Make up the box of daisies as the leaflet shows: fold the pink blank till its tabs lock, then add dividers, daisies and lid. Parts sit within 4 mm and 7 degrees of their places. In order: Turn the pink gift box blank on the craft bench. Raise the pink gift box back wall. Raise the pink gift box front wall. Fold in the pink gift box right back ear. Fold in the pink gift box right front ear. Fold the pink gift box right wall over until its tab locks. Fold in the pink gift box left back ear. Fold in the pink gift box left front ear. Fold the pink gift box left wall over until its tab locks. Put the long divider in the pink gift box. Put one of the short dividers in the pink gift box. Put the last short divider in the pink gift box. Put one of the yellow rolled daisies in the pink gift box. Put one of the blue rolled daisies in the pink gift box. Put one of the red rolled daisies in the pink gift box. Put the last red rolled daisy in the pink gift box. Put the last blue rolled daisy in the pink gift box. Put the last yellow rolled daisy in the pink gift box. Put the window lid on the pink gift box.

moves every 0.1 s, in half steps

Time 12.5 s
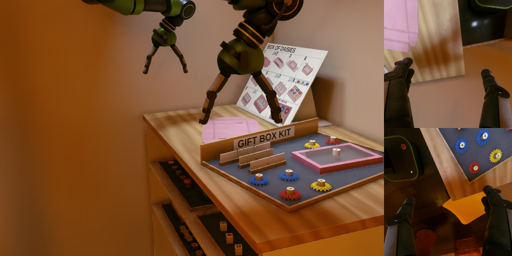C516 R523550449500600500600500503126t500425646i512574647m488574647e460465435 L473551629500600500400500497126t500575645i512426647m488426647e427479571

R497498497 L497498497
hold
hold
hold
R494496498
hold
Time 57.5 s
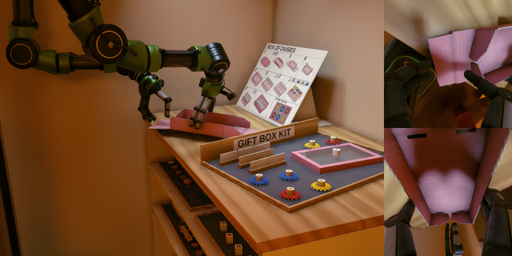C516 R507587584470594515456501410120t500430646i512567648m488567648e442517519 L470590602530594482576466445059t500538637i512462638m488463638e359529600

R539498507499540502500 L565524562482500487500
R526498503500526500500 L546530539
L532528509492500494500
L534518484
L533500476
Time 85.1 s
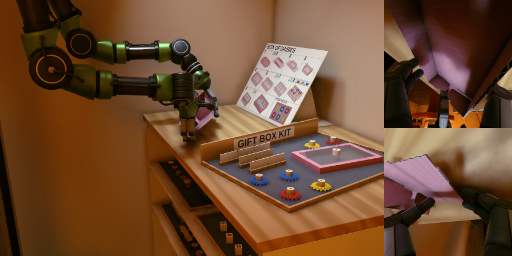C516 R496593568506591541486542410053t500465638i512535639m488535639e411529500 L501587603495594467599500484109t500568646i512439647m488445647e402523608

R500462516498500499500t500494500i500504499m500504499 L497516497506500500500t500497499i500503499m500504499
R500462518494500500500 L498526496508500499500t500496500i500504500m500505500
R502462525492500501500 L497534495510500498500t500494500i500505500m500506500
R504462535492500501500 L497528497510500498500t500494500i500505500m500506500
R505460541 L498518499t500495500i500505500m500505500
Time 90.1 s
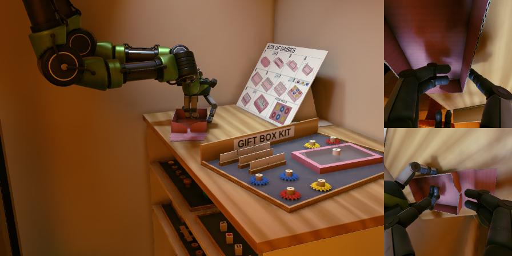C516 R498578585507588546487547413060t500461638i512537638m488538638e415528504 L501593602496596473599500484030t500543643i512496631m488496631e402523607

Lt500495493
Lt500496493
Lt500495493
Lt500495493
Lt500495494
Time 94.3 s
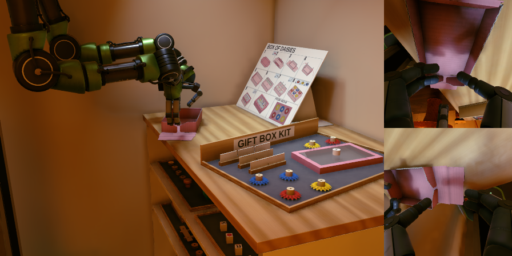C516 R484581572504594534490534407060t500461638i512537638m488538638e402530498 L488583611497597476599500489029t500524629i512477630m488477631e388527607

Lt500501506i500496504m500496504
Lt500508506i500492504m500491504
Lt500512505i500486504m500485504
Lt500515505i500484503m500484503
Lt500513504i500485502m500485502
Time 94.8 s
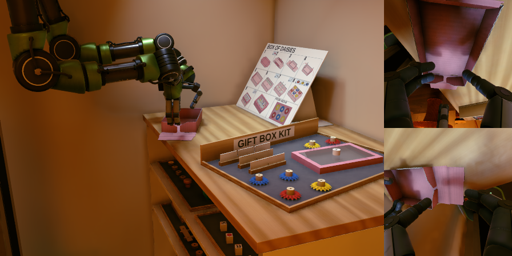C516 R484581572504594534490534407060t500461638i512537638m488538638e402530498 L488583611497597476599500489054t500538639i512467636m488466637e388527607

Lt500511503i500488502m500488502
Lt500510503i500491502m500491502
Lt500510502i500493502m500493502
Lt500510502i500494502m500494502
Lt500510502i500494502m500494502
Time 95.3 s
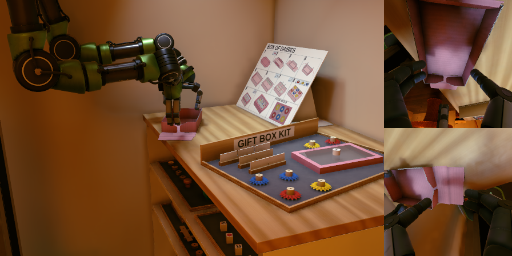C516 R484581572504594534490534407060t500461638i512537638m488538638e402530498 L488583611497597476599500489085t500554643i512452640m488451640e388527607

Lt500509501i500495502m500494502
Lt500510501i500495502m500494502
Lt500510499i500494501m500494501
L498506499t500510499i500494501m500494501
L496536502497502500500t500511498i500494501m500494501
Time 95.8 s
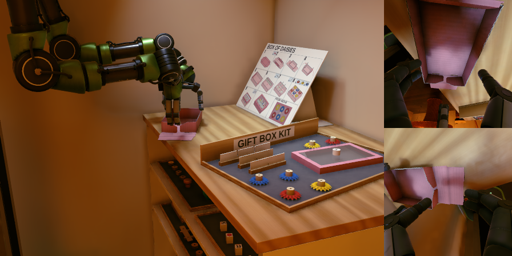C516 R484581572504594534490534407060t500461638i512537638m488538638e402530498 L488583611497597476599500489110t500569644i512443642m488442643e388527607

L493568505492504501500t500510498i500494501m500494500
L493564505t500509498i500494501m500494501
L495542503t500509497i500495501m500494500
Lt500509496i500506505m500494500
L500512500t500510495i500506505m500494499
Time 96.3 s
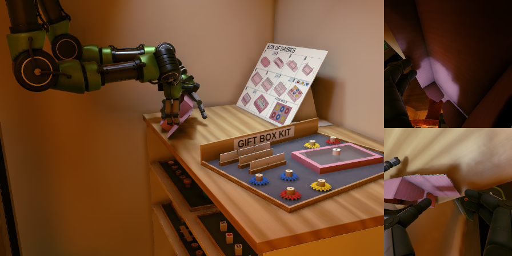C516 R484581571504594534490534407060t500461638i512537638m488538638e402530498 L487592612495596473599502487126t500585640i512427641m488432643e389527608

Lt500509495i500506505m500494499
Lt500507496m500494500
R497500500 Lt500489506i500510504m500514504
R497508500502502501500 Lt500477510i500509503m500514504
R496518499503502500500 Li500508503
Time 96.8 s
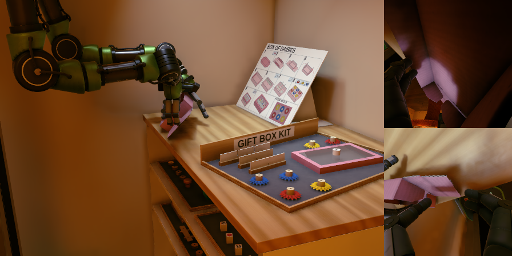C516 R483582571504594534490534407060t500461638i512537638m488538638e402530498 L487591612495596474599502488126t500582641i512427643m488436646e389527608

R494526498506502500500 Lt500487504m500507501
R494530498506502500500 Lt500492501m500506500
R494530498507502498500 Lt500494500m500505500
R494530498507502498500 L497508497t500494500m500505500
R494530498507502498500 Lt500495500m500505500
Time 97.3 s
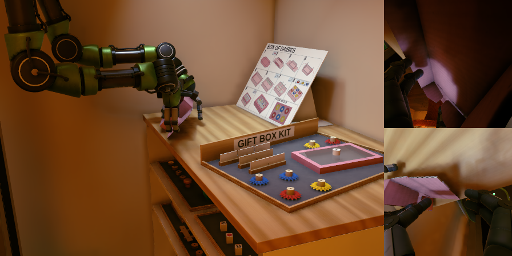C516 R483587571505592538489538408060t500461638i512537638m488538638e401530497 L487591612495596474599502488112t500565645i512427643m488445647e389527608

R494530498506502500500 Lt500494500m500505500
R497522497 Lt500494500m500505500
Lt500495500m500505500
Lt500494500m500505500
Lt500494500m500505500
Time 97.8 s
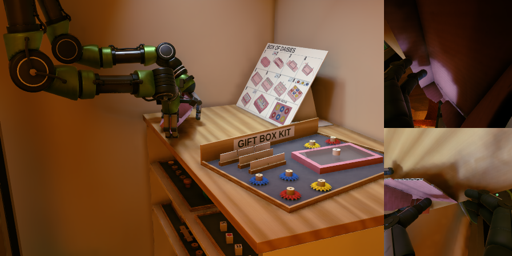C516 R482591571505592540488540409060t500461638i512537638m488538638e400530497 L487591612495596474599502488100t500557645i512427643m488452646e389527608

Lt500494500m500505498
Lt500494500m500505496
Lt500494500m500506493
Lt500494500m500505493
Lt500494498m500504493
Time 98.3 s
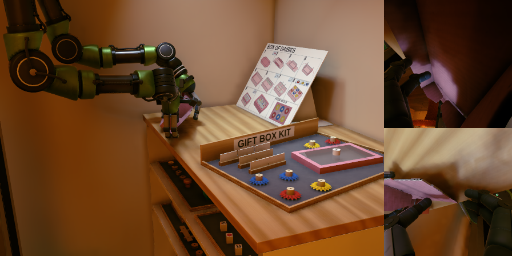C516 R482591571505592540488540409060t500461638i512537638m488538638e400530497 L487591612495596474599502488086t500548645i512427643m488462640e389527608

Lt500494496m500504493
Lt500494493m500504493
Lt500495493m500505495
Lt500495493m500505497
Lt500495493m500505499
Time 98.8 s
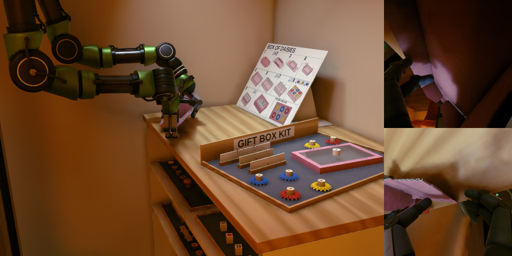C516 R482591571505592540488540409060t500461638i512537638m488538638e400530497 L487591612495596474599502488073t500538637i512427643m488469631e389527608

Lt500495493m500505499
Lt500495495m500505500
Lt500495497m500505500
Lt500496499m500505500
Lt500495499m500505500
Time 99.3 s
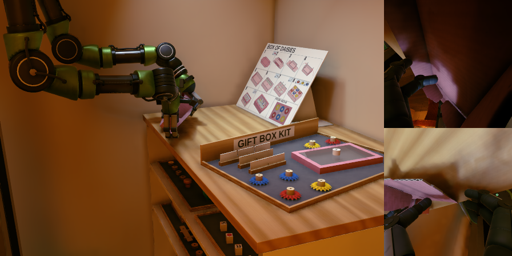C516 R482591571505592540488540409060t500461638i512537638m488538638e400530497 L487591612495596474599502488062t500531630i512427643m488476630e389527608

Lt500495500m500505500
Lt500495500m500505500
Lt500495500m500505500
Lt500495500m500505500
Lt500495500m500505500
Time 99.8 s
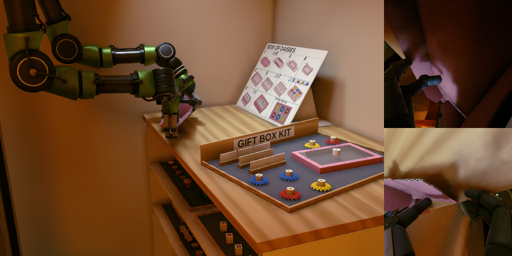C516 R482591571505592540488540409060t500461638i512537638m488538638e400530497 L487591612495596474599502488051t500523629i512427643m488483630e389527608

Lt500495500m500505500
Lt500495500m500505500
Lt500495500m500505500
Lt500495500m500505500
Lt500495500m500505500
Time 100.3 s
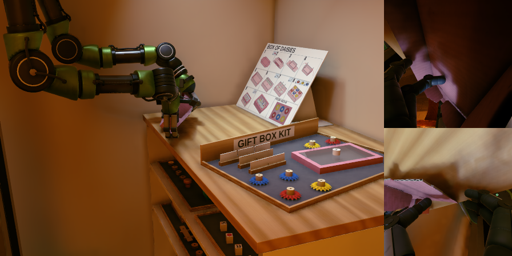C516 R482591571505592540488540409060t500461638i512537638m488538638e400530497 L487591612495596474599502488040t500516629i512427643m488490631e389527608

Lt500495500m500499500
Lt500508503i500499500m500497500
Lt500508503m500496501
Lt500508503m500495502
Lt500508503i500501501m500495503
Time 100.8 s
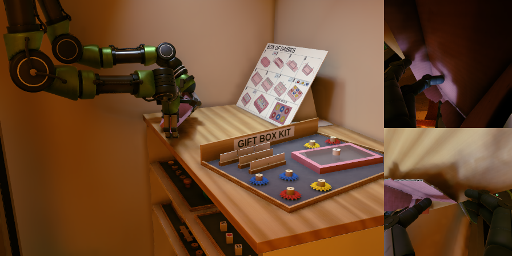C516 R482591571505592540488540409060t500461638i512537638m488538638e400530497 L488591612495596474599501488048t500521633i512426643m488486632e390527608

Lt500508503m500494503
Lt500508502i500501500m500494502
Lt500509502m500494502
Lt500508502m500494502
Lt500506502m500494502
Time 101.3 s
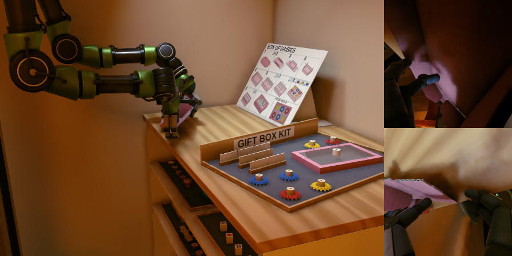C516 R482591571505592540488540409060t500461638i512537638m488538638e400530497 L488591612496596474599501488064t500533636i512426642m488478635e389527608

Lt500505502i500501501m500494502
Lt500504502m500494502
Lt500504502m500494502
Lt500504501m500494501
Lt500504501m500494501
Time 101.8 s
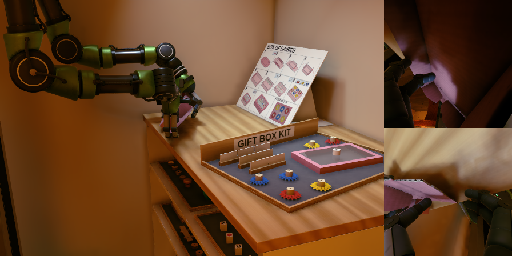C516 R482591571505592540488540409060t500461638i512537638m488538638e400530497 L488591612496596474599501488075t500540639i512426642m488469638e389527608

Lt500504501m500494501
Lm500494501
Lt500503502m500494501
Lt500503501m500494500
Lt500503501m500494500
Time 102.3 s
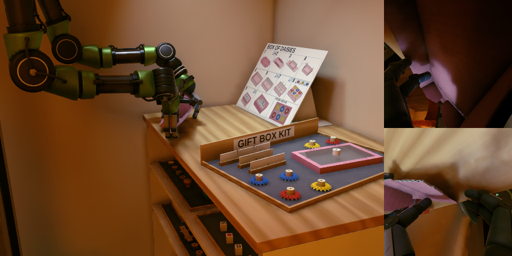C516 R482591571505592540488540409060t500461638i512537638m488538638e400530497 L488591612496596474599501488085t500545641i512426642m488461640e389527608

Lt500504501m500493500
Lm500493500
Lt500503501m500493500
Lt500503501m500493500
Lt500503501m500493500
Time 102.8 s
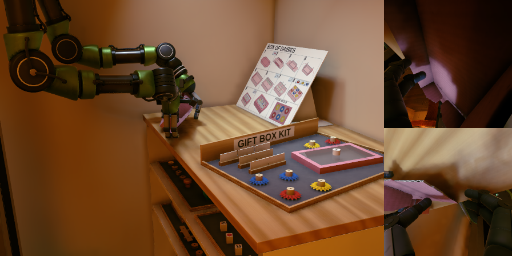C516 R482591571505592540488540409060t500461638i512537638m488538638e400530497 L488591612496596474599501488095t500550643i512426642m488451640e389527608

Lt500504501m500493500
Lt500504500m500493499
Lt500504500i500500501m500493499
Lt500504500i500500501m500493499
Lt500499502i500501500m500502502
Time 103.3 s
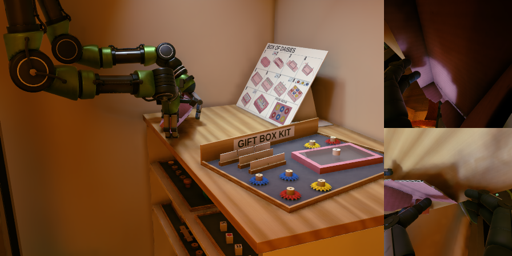C516 R482591571505592540488540409060t500461638i512537638m488538638e400530497 L488591612496596474599501488106t500556643i512426643m488440639e389527608

Li500501500m500502502
Lt500503501i500501500
Lt500509499i500500501m500502502
Lt500510498i500500501m500502502
Lt500508499
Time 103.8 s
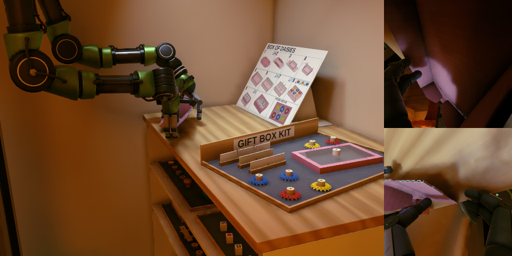C516 R482591571505592540488540409060t500461638i512537638m488538638e400530497 L488591612496596474599501488111t500562644i512426642m488443642e389527608

Lt500506499m500500501
Lt500505499
Lt500505499m500498500
hold
Lt500503500m500498501
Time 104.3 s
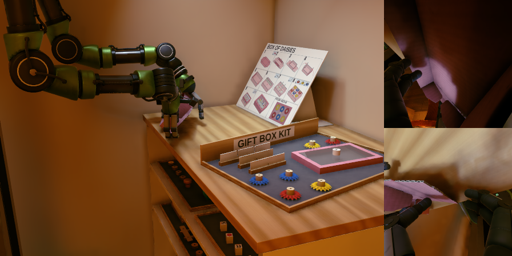C516 R482591571505592540488540409060t500461638i512537638m488538638e400530497 L488591612496596474599501488120t500571643i512426642m488442643e389527608

Lt500503500
Lt500503500m500499501
Lt500504499m500498500
Lt500504499m500497500
L497504497t500504499
L501498498t500503499m500498500
L507492498t500503499m500498500
L511486496t500503499m500498500
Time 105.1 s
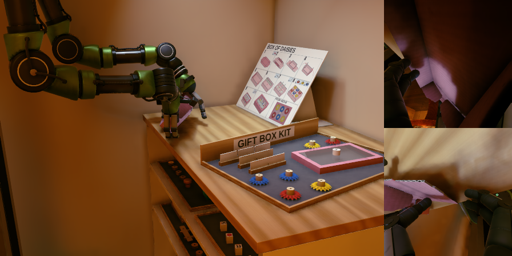C516 R482591571505592540488540409060t500461638i512537638m488538638e400530497 L488591612496596473599501487126t500579641i512425642m488437644e390527608

L517480496t500503499i500501500m500498500
L518478494t500503499m500498500
L519480495t500503499m500498500
L519484495m500498500
L521486497t500503499m500498500
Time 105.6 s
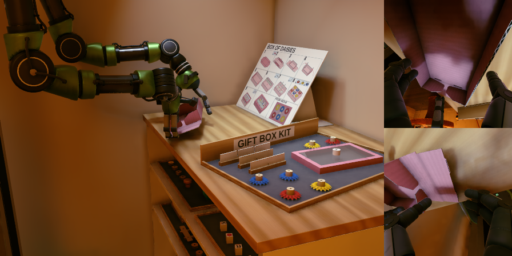C516 R482591571505592540488540409060t500461638i512537638m488538638e400530497 L493587611496596473599500487126t500583640i512426642m488434644e393526608

L519488495m500498500
L513484497t500503499m500498500
L500472500t500503499m500498500
L492466501t500503499m500498500
Lt500503499m500498500
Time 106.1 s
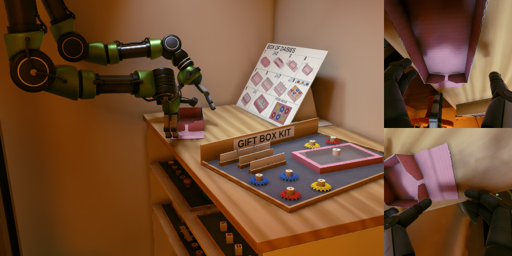C516 R482591571505592540488540409060t500461638i512537638m488538638e400530497 L494583611496596473599500487126t500588638i512426642m488432644e394525608

Lt500504498m500498500
Lt500504498m500498500
Lt500504497m500498500
Lt500504497m500498500
Lt500504497m500498500
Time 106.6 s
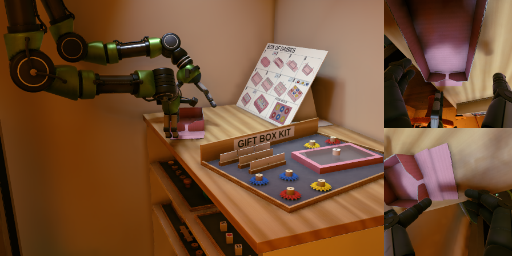C516 R482591571505592540488540409060t500461638i512537638m488538638e400530497 L493583611496596473599500487126t500594634i512426642m488428644e393526608

R502498501500498500500 L493500502500496500500t500502499m500498500
R512498502500492500500 L485502508500488500500m500498500
R522500505500488500500 L477504515500480500500t500501499m500498500
R527500505500486500500 L472504518500474500500t500503498m500497499
R529498506501486498500 L473514517500476500500
